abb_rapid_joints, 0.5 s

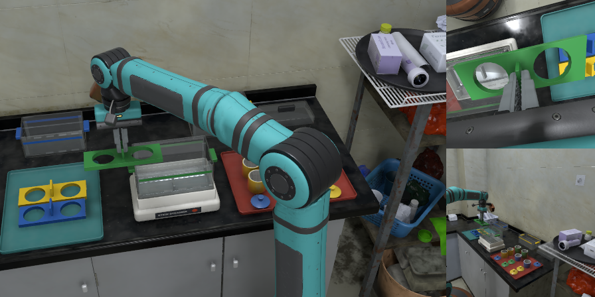R joints -57 2 97 4 86 33, 376 506 971, -10 -4 -99, -39 92 1, 5. Base. Camera -653 77 1893, 75 12 -65, 18 -98 2
MoveAbsJ [-56.7,1.7,96.9,3.7,86.2,33.4], vmax, fine, tool0;
g_MoveTo 4.9;
Set_base [0.0,0.0,0.0];

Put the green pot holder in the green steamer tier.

MoveAbsJ [-44.5,0.4,98.7,4.1,91.0,21.3], vmax, fine, tool0;
g_MoveTo 0.2;
Set_base [-0.1,-0.2,0.0];
